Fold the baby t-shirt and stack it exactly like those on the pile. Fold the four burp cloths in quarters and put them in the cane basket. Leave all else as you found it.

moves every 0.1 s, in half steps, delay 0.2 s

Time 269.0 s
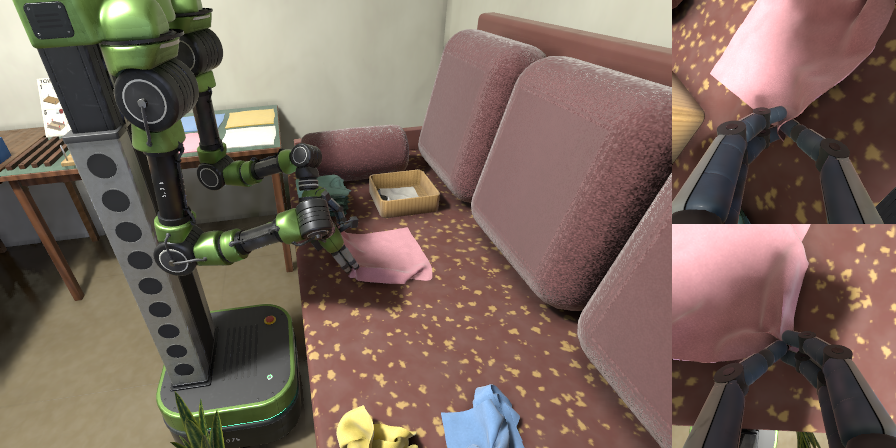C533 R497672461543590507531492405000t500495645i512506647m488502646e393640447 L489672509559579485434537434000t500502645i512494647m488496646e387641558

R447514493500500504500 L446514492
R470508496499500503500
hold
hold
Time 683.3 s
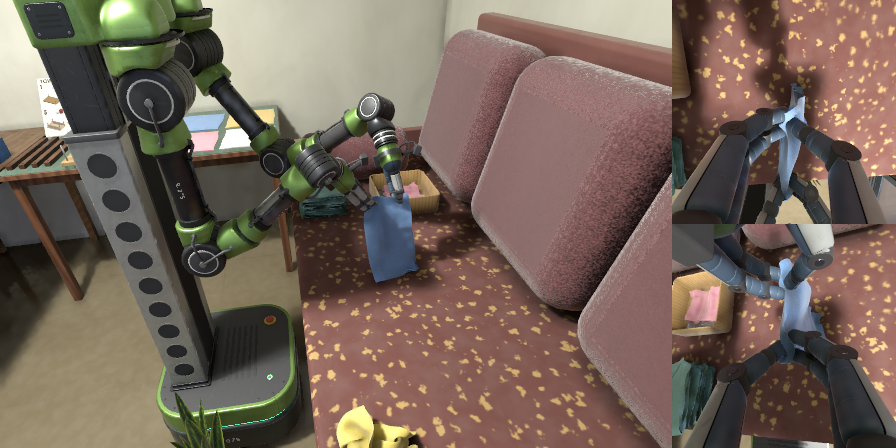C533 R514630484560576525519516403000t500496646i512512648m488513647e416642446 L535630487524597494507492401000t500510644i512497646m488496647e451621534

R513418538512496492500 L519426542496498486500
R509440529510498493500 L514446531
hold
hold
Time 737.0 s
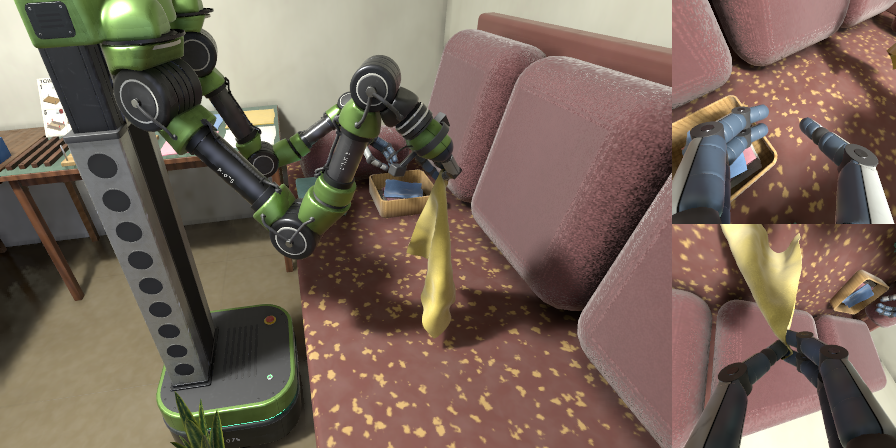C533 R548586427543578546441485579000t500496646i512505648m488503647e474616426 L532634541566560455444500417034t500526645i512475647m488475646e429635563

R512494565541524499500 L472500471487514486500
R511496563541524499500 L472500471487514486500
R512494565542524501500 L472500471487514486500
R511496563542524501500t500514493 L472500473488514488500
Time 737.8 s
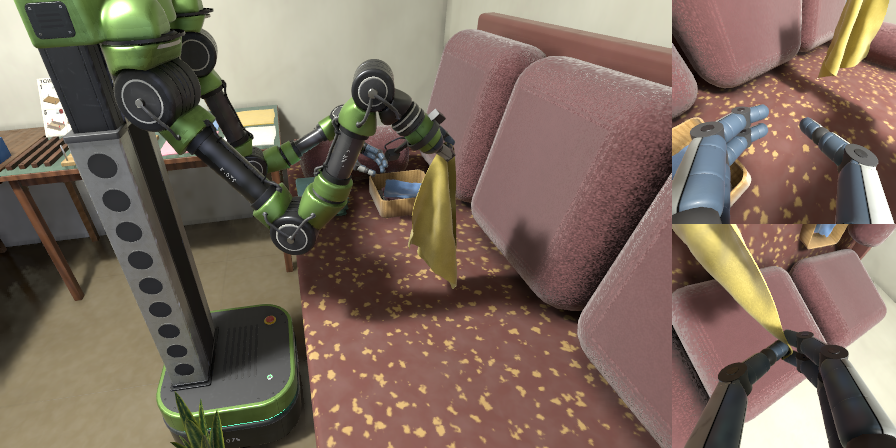C533 R553583451560550562463449577000t500496646i512505648m488503647e471620436 L523634529565541436430499429034t500526645i512475647m488475646e419639560

R510496561538522501500 L474500472490512487500
R507496545529516500500 L480500480491508491500
hold
hold
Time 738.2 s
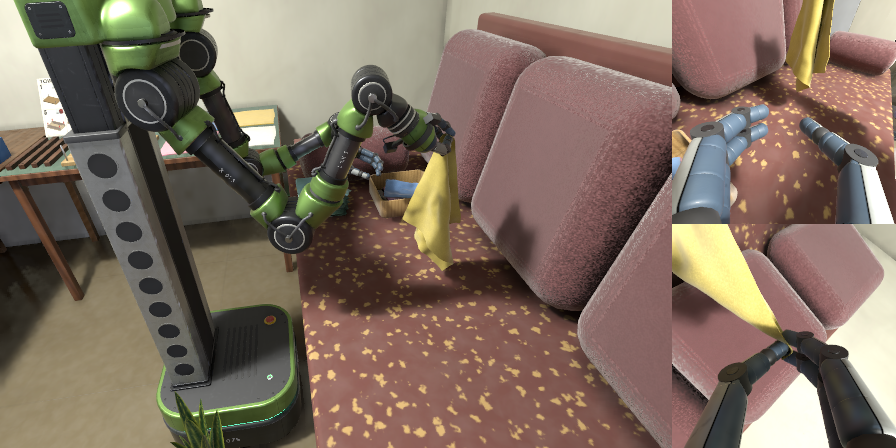C533 R555582460567538563471435570000t500496646i512505648m488503647e468622440 L519634525563533429425500434034t500526645i512475647m488475646e416639559

hold
hold
hold
hold
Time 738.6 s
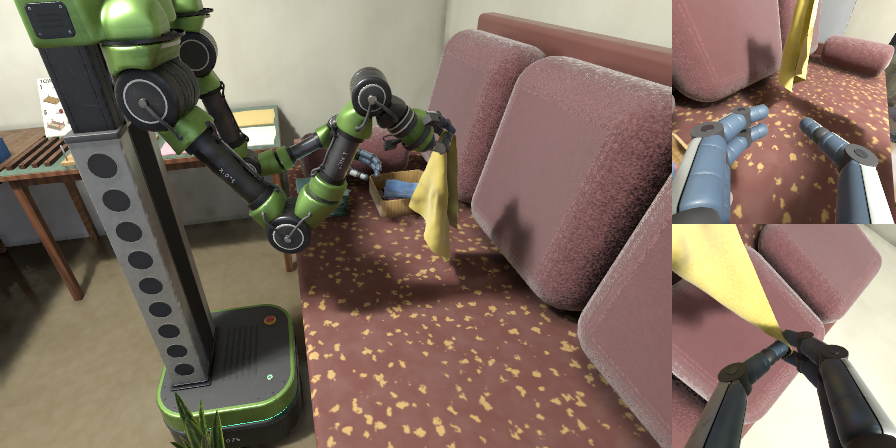C533 R556582462569535563473431567000t500496646i512505648m488503647e467623441 L518634524562531428424500434034t500526645i512475647m488475646e415640559

hold
hold
L499498503
hold
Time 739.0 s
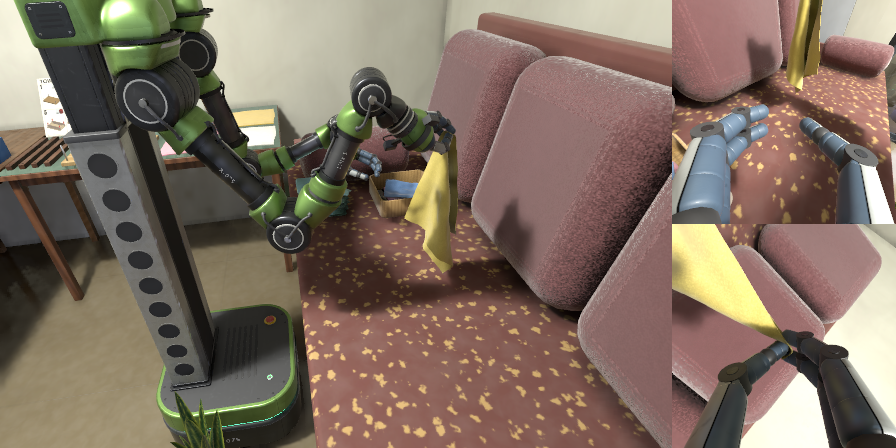C533 R556582462569535563473431567000t500496646i512505648m488503647e467623441 L518634524562531428424500434034t500526645i512475647m488475646e415640559

hold
hold
hold
hold
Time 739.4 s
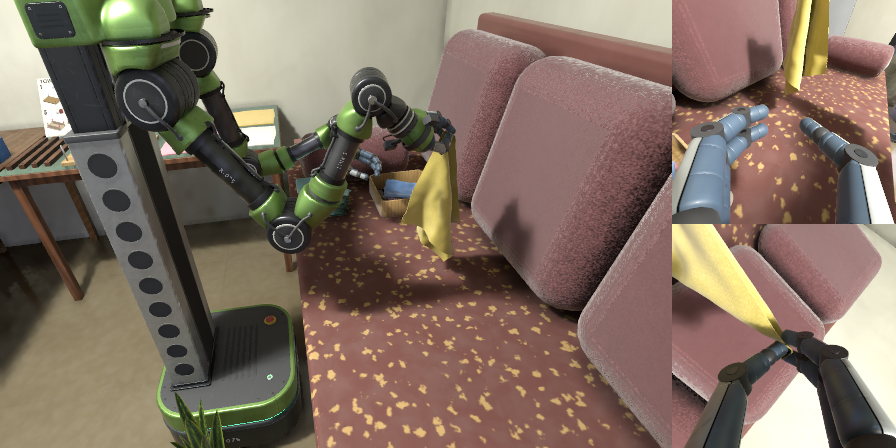C533 R556582462569535563473431567000t500496646i512505648m488503647e467623441 L518634525562531428424500434034t500526645i512475647m488475646e415640559

hold
hold
hold
hold
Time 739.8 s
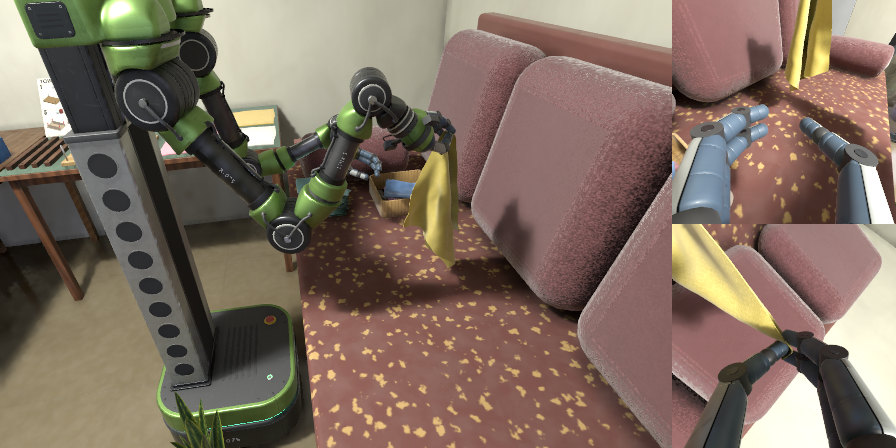C533 R556582462569535563473431567000t500496646i512505648m488503647e467623441 L518634525562531428424500434034t500526645i512475647m488475646e415640559

hold
hold
hold
hold
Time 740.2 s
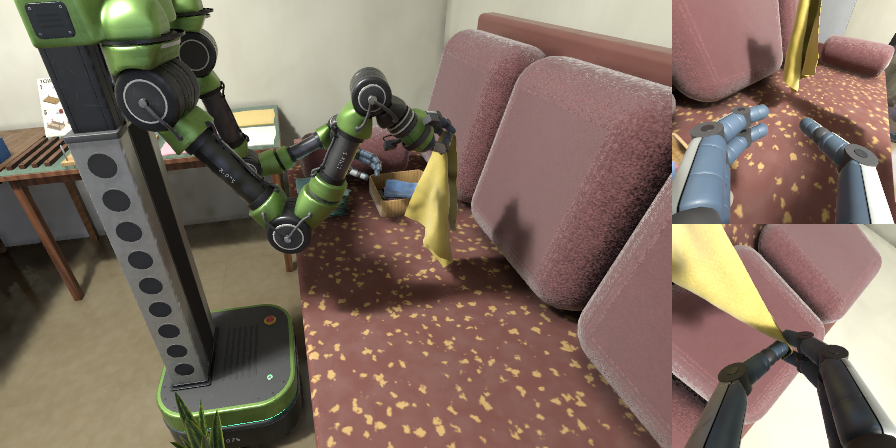C533 R556582462569535563473431567000t500496646i512505648m488503647e467623441 L518634525562531428424500434034t500526645i512475647m488475646e415640559

hold
hold
hold
hold
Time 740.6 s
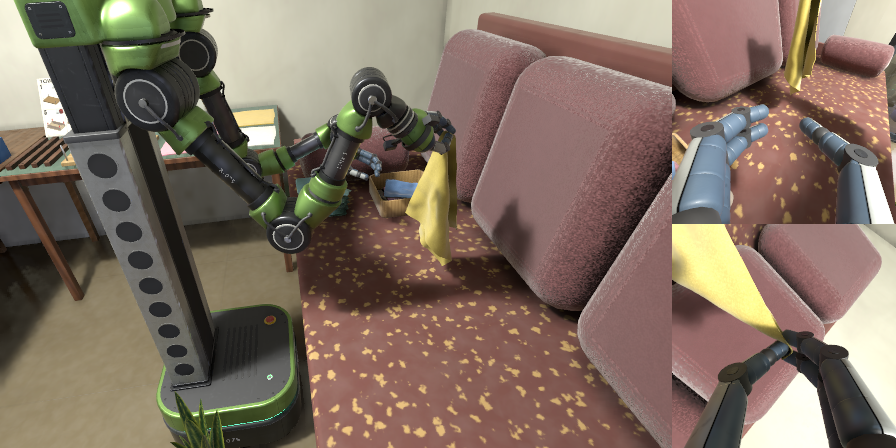C533 R556582462569535563473431567000t500496646i512505648m488503647e467623441 L518634525562531428424500434034t500526645i512475647m488475646e415640559

hold
hold
hold
hold
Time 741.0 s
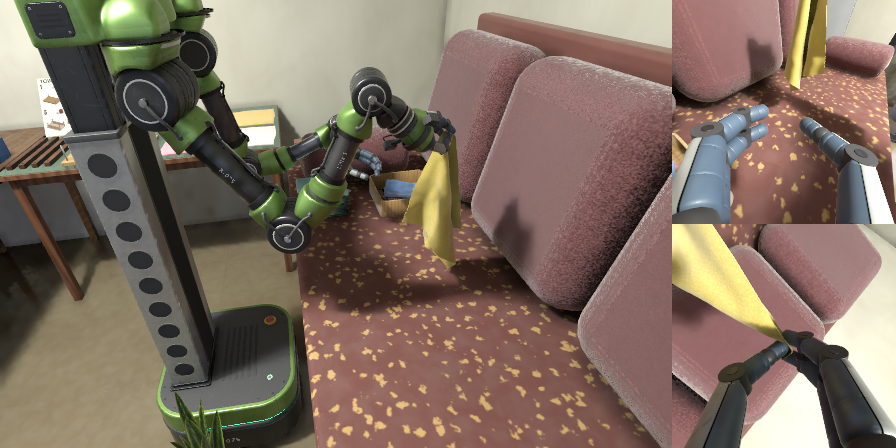C533 R556582462569535563473431567000t500496646i512505648m488503647e467623441 L518634525562531428424500434034t500526645i512475647m488475646e415640559

hold
hold
hold
hold
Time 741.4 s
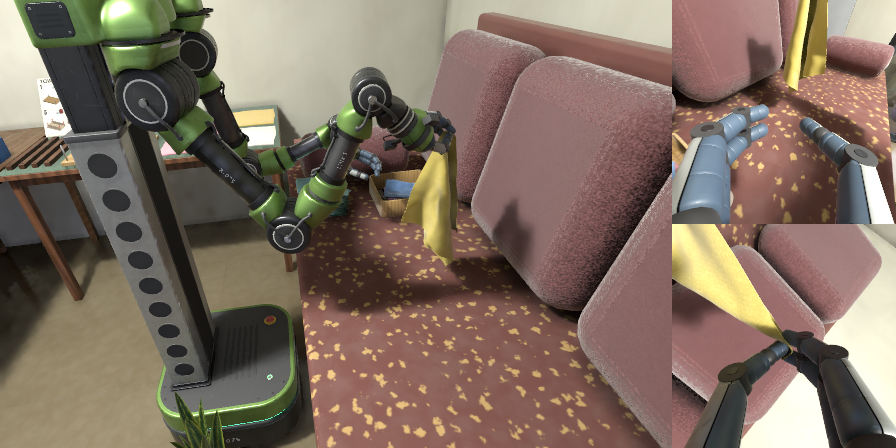C533 R556582462569535563473431567000t500496646i512505648m488503647e467623441 L518634525562531428424500434034t500526645i512475647m488475646e415640559

hold
hold
hold
hold
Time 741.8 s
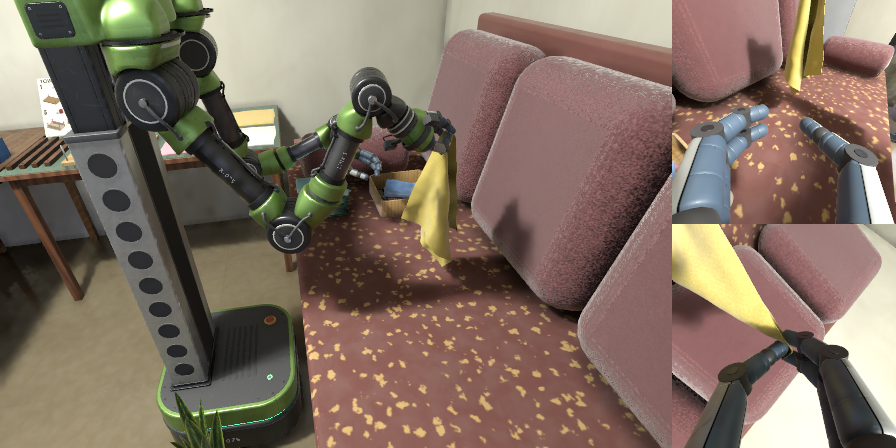C533 R556582462569535563473431567000t500496646i512505648m488503647e467623441 L518634525562531428424500434034t500526645i512475647m488475646e415640559

hold
hold
hold
hold
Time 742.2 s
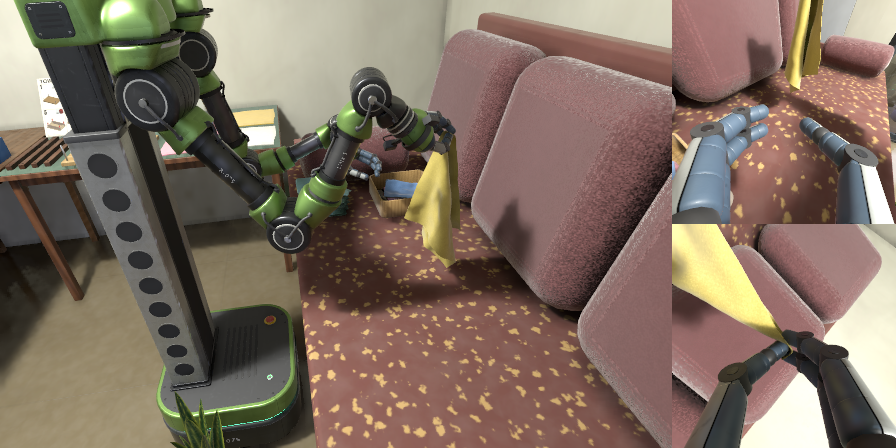C533 R556582462569535563473431567000t500496646i512505648m488503647e467623441 L518634525562531428424500434034t500526645i512475647m488475646e415640559

hold
hold
hold
hold
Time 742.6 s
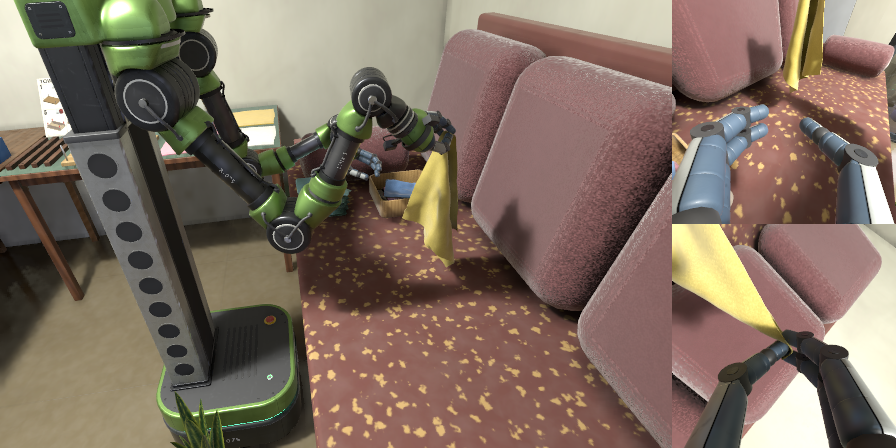C533 R556582462569535563473431567000t500496646i512505648m488503647e467623441 L518634525562531428424500434034t500526645i512475647m488475646e415640559

hold
hold
hold
hold
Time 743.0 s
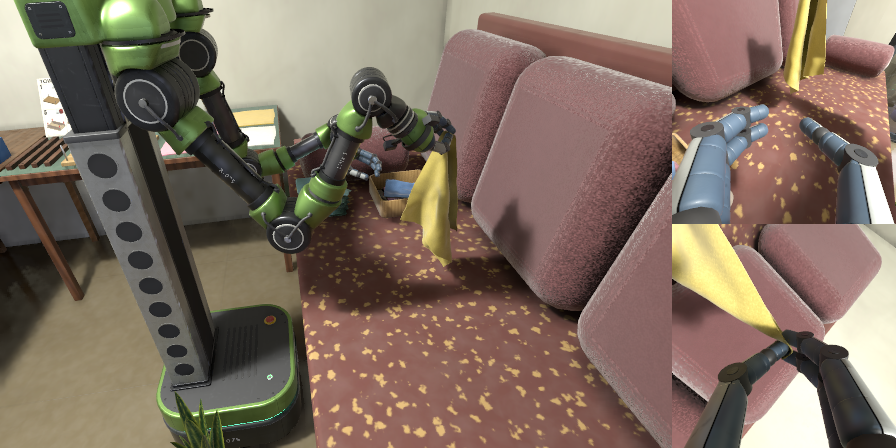C533 R556582462569535563473431567000t500496646i512505648m488503647e467623441 L518634525562531428424500434034t500526645i512475647m488475646e415640559

hold
hold
hold
hold
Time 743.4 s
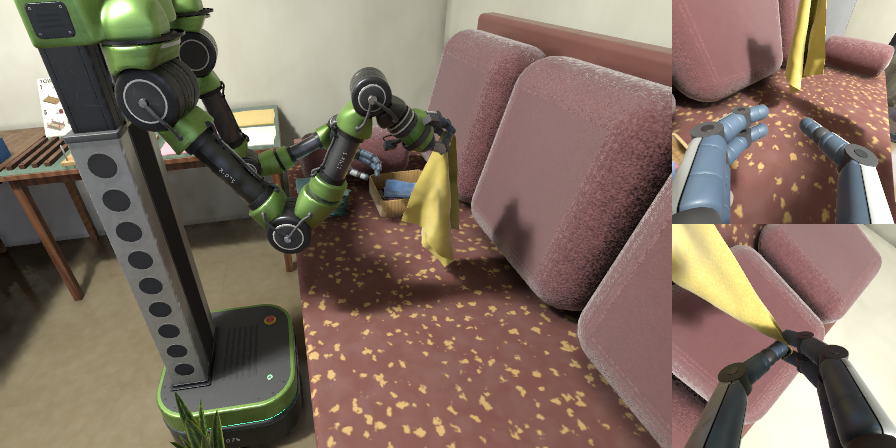C533 R556582462569535563473431567000t500496646i512505648m488503647e467623441 L518634525562531428424500434034t500526645i512475647m488475646e415640559

hold
hold
hold
hold
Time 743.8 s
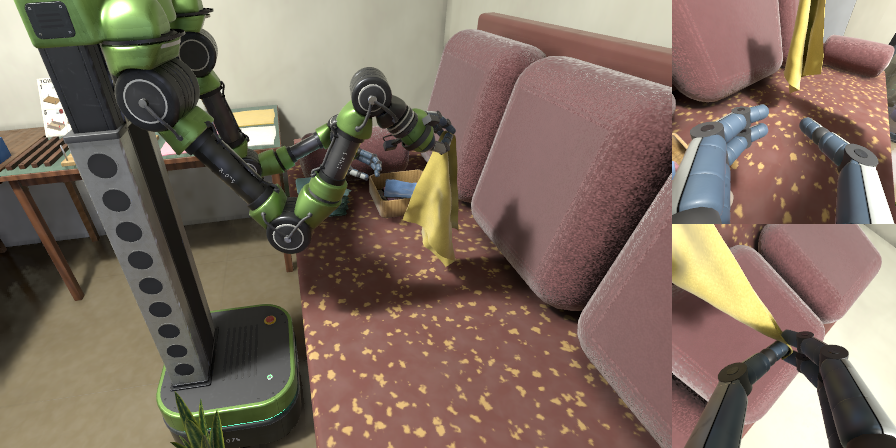C533 R556582462569535563473431567000t500496646i512505648m488503647e467623441 L518634525562531428424500434034t500526645i512475647m488475646e415640559

hold
hold
hold
hold
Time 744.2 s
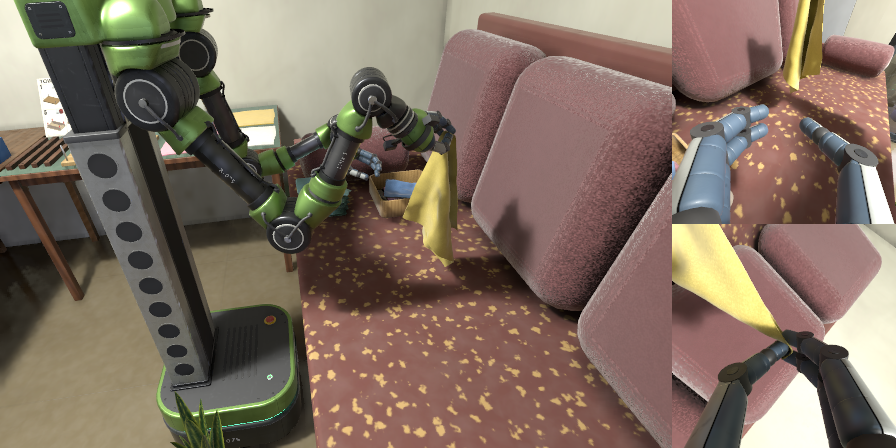C533 R556582462569535563473431567000t500496646i512505648m488503647e467623441 L518634525562531428424500434034t500526645i512475647m488475646e415640559

hold
hold
hold
hold
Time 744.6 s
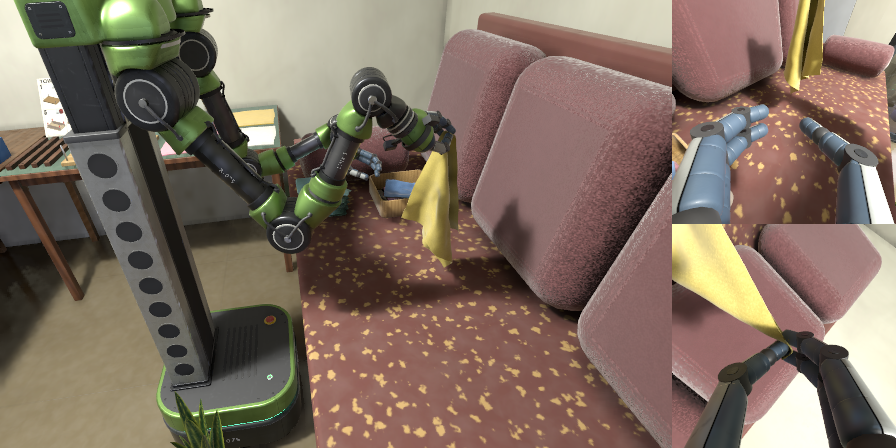C533 R556582462569535563473431567000t500496646i512505648m488503647e467623441 L518634525562531428424500434034t500526645i512475647m488475646e415640559

hold
hold
hold
hold
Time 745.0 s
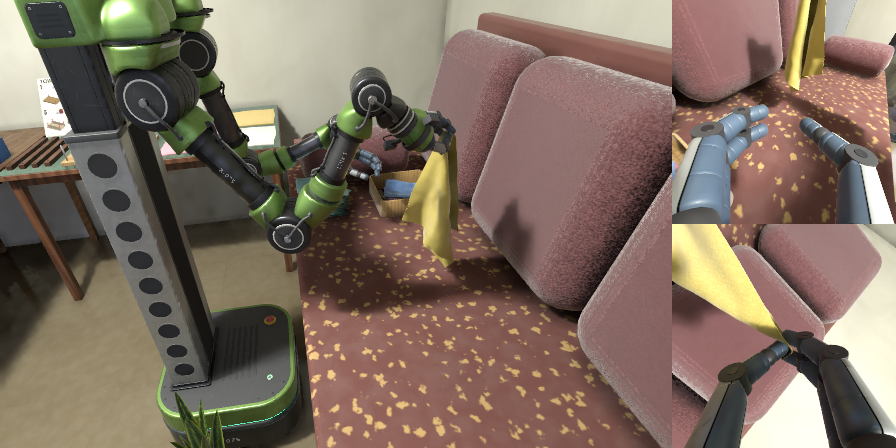C533 R556582462569535563473431567000t500496646i512505648m488503647e467623441 L518634525562531428424500434034t500526645i512475647m488475646e415640559

hold
hold
hold
hold
hold
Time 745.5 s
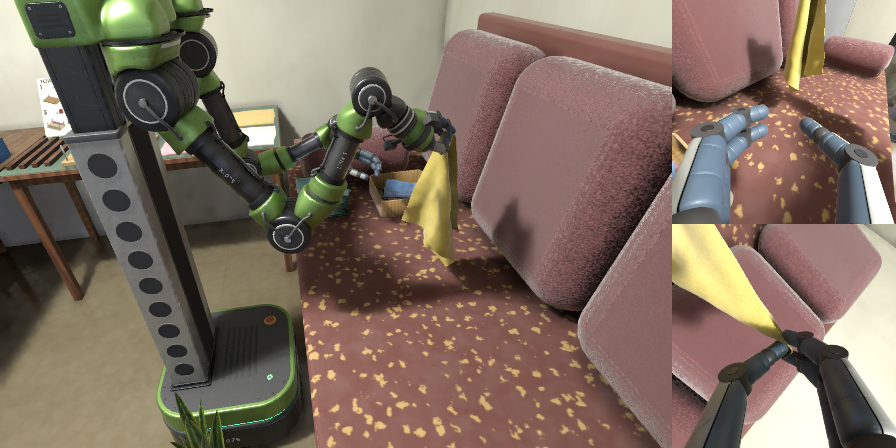C533 R556582462569535563473431567000t500496646i512505648m488503647e467623441 L518634525562531428424500434034t500526645i512475647m488475646e415640559

hold
hold
hold
hold
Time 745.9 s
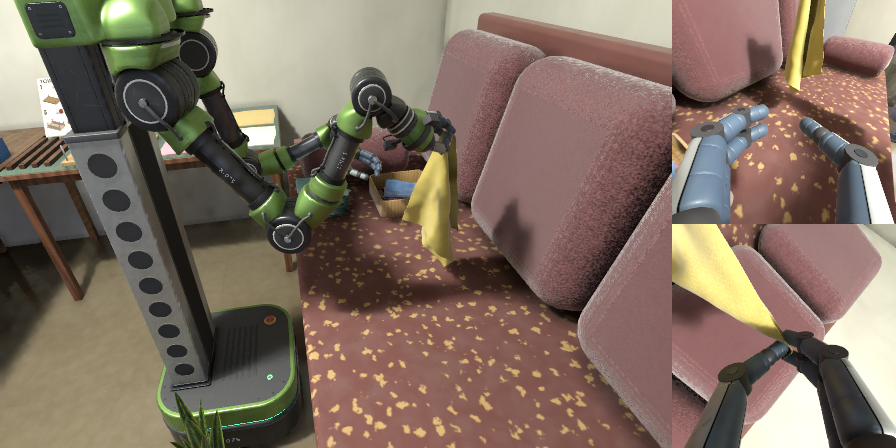C533 R556582462569535563473431567000t500496646i512505648m488503647e467623441 L518634525562531428424500434034t500526645i512475647m488475646e415640559

hold
hold
hold
hold
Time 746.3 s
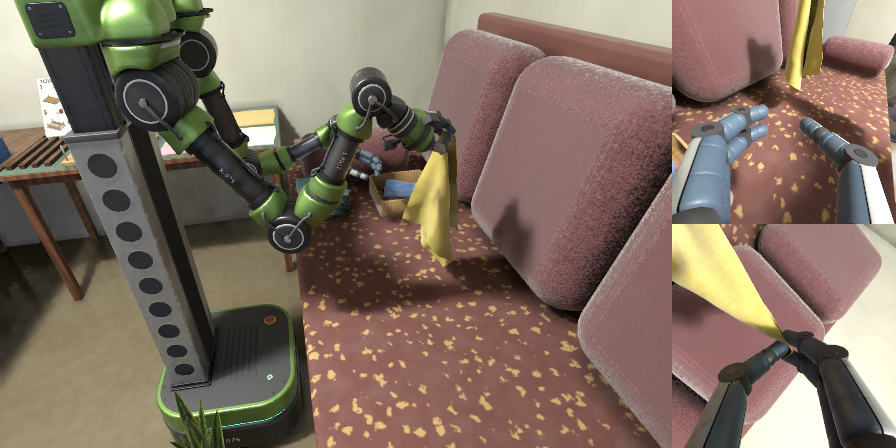C533 R556582462569535563473431567000t500496646i512505648m488503647e467623441 L518634525562531428424500434034t500526645i512475647m488475646e415640559

hold
hold
hold
hold
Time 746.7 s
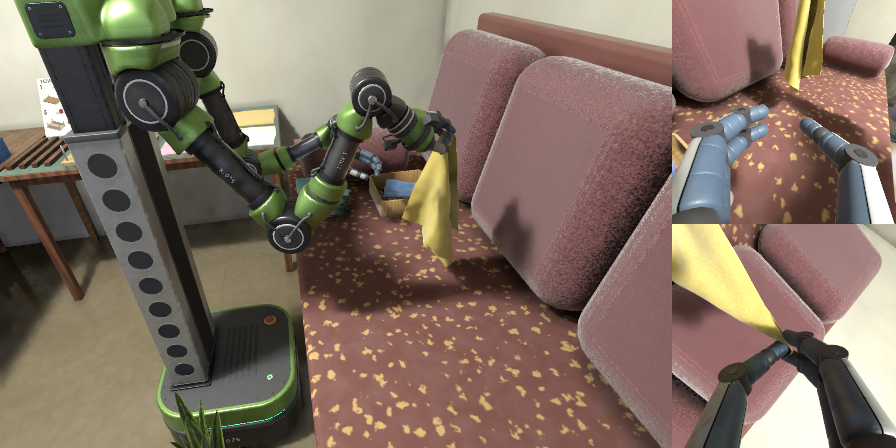C533 R556582462569535563473431567000t500496646i512505648m488503647e467623441 L518634525562531428424500434034t500526645i512475647m488475646e415640559

hold
hold
hold
hold
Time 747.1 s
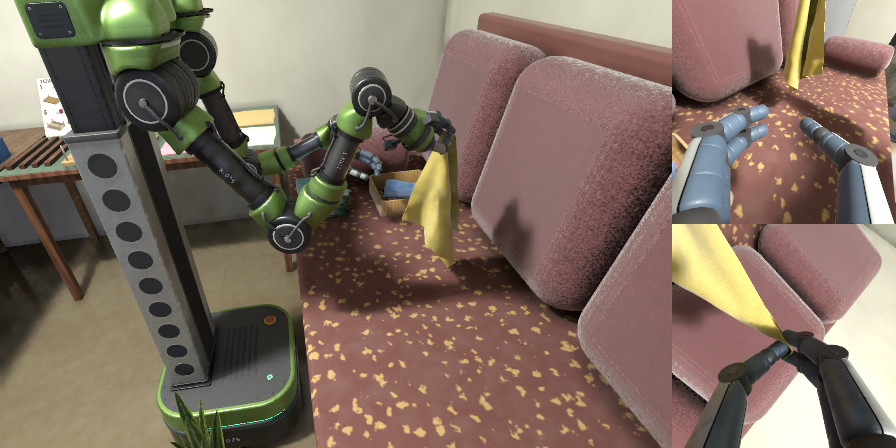C533 R556582462569535563473431567000t500496646i512505648m488503647e467623441 L518634525562531428424500434034t500526645i512475647m488475646e415640559

hold
hold
hold
hold
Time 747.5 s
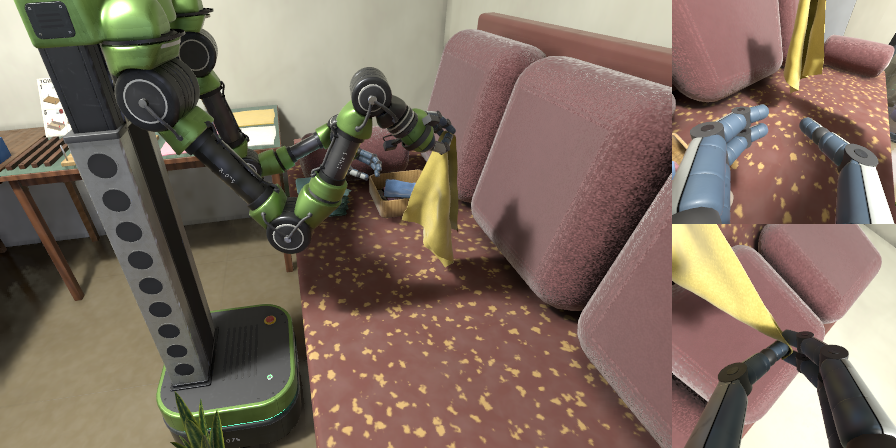C533 R556582462569535563473431567000t500496646i512505648m488503647e467623441 L518634525562531428424500434034t500526645i512475647m488475646e415640559

hold
hold
hold
R497498499500502500500 L498500496
